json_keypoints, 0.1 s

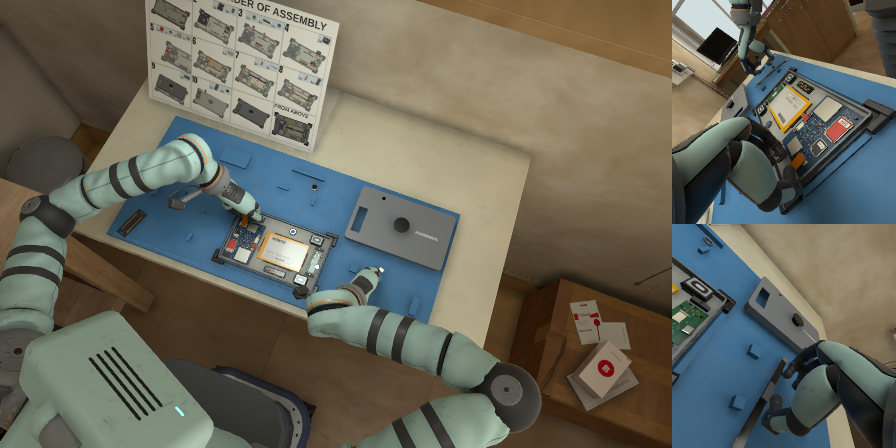R 445 -203 32, 2 -9 -100, 94 -33 5, 14, tips 14 21 91, 15 59 92, 6 36 62. L 505 88 24, 0 0 -100, -3 100 0, 5, tips 15 -27 90, 15 -52 92, 5 -36 62. Base. Camera 197 -206 996, 35 10 -93, 36 -93 3
{"right": {"points": [442.7, -191.6, 151.2, 429.2, -196.9, 30.8, 461.4, -208.2, 32.6], "thumb": [14.3, 20.7, 90.6], "index": [14.6, 58.5, 91.7], "middle": [5.6, 36.4, 62.2]}, "left": {"points": [505.9, 87.5, 143.8, 504.9, 100.5, 23.8, 505.7, 75.5, 23.7], "thumb": [14.6, -26.5, 90.4], "index": [15.2, -52.0, 92.0], "middle": [5.5, -36.4, 61.9]}, "base": [0.0, 0.0, 0.000]}

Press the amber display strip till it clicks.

{"right": {"points": [442.6, -191.6, 150.9, 429.1, -196.9, 30.6, 461.4, -208.3, 32.3], "thumb": [14.4, 20.6, 90.6], "index": [14.6, 58.6, 91.6], "middle": [5.5, 36.4, 61.7]}, "left": {"points": [505.7, 88.0, 143.1, 500.0, 99.4, 23.1, 509.9, 76.8, 23.0], "thumb": [14.7, -27.0, 91.1], "index": [15.2, -51.5, 92.0], "middle": [5.4, -36.4, 62.0]}, "base": [0.2, 0.0, 0.000]}
